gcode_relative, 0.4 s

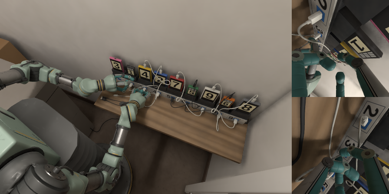R 575 -83 829, 80 26 -55, 54 9 83, 16, tips 0 28 101, 11 0 138, -9 1 138. L 565 -22 918, 79 -58 -21, 61 74 27, 10, tips 0 0 147, 16 -10 108, -17 -10 109. Base. Camera 197 -426 1705, 36 31 -88, 58 -81 -5

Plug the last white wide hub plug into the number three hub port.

T1 G91 G1 X0.0 Y0.0 Z0.0 A0.0 B0.0 C0.0 S34.1
T1 M100 (thumb) 0.0 -0.1 -2.0
T1 M100 (index) 8.4 6.2 4.6
T1 M100 (middle) -9.8 8.2 5.0
T2 G91 G1 X0.0 Y0.0 Z0.0 A0.0 B0.0 C0.0 S10.3
